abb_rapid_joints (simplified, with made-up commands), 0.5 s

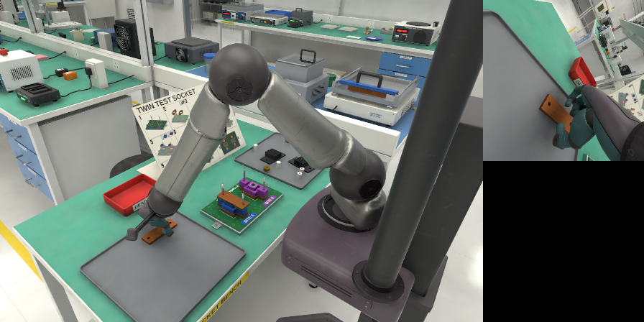R joints -51 49 -16 104 -72 25 102, 508 212 15, 0 -31 -95, 100 1 0, 22, tips 16 21 107, 17 72 106, 6 44 73, -10 40 65, -21 39 59. Torso joints 675. Base. Camera -96 616 680, 52 -67 -53, -79 -62 1
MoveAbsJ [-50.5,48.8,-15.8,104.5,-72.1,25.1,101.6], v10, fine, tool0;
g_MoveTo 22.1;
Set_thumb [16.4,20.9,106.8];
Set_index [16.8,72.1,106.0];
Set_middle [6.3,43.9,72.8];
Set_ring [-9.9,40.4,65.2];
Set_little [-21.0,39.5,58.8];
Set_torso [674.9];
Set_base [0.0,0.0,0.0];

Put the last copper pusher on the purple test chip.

MoveAbsJ [-51.2,51.7,-16.6,103.4,-72.9,24.3,104.4], v30, fine, tool0;
g_MoveTo 29.7;
Set_thumb [15.4,15.9,106.8];
Set_index [15.8,78.1,107.0];
Set_middle [6.3,43.9,73.8];
Set_ring [-9.9,40.4,66.2];
Set_little [-21.0,38.4,59.2];
